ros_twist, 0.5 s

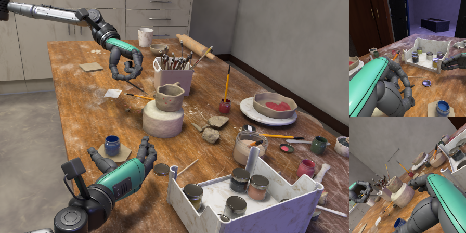R 511 -166 115, 10 99 -5, 99 -9 9, 96, tips 15 -12 123, 21 106 124, 4 107 125, -12 107 121, -28 103 103. L 579 44 170, -15 -61 -78, -78 55 -29, 0, tips 18 -38 106, 20 -52 108, 6 -45 65, -10 -42 58, -22 -41 52. Camera 378 -706 506, 37 79 -49, 92 -38 9

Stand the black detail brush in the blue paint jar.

right_twist: {linear: {x: 0.000, y: 0.000, z: 0.000}, angular: {x: 0.00, y: 0.00, z: 0.00}}
right_gripper: {position: 0.096}
right_thumb: {thumb_x: 0.000, thumb_y: 0.000, thumb_z: 0.000}
right_index: {index_x: 0.000, index_y: 0.000, index_z: 0.000}
right_middle: {middle_x: 0.000, middle_y: 0.000, middle_z: 0.000}
right_ring: {ring_x: 0.000, ring_y: 0.000, ring_z: 0.000}
right_little: {little_x: 0.000, little_y: 0.000, little_z: 0.000}
left_twist: {linear: {x: -0.029, y: -0.099, z: 0.047}, angular: {x: -0.45, y: 0.37, z: 0.42}}
left_gripper: {position: 0.000}
left_thumb: {thumb_x: 0.000, thumb_y: 0.000, thumb_z: 0.000}
left_index: {index_x: 0.000, index_y: 0.000, index_z: 0.000}
left_middle: {middle_x: 0.000, middle_y: 0.000, middle_z: 0.000}
left_ring: {ring_x: 0.000, ring_y: 0.000, ring_z: 0.000}
left_little: {little_x: 0.000, little_y: 0.000, little_z: 0.000}
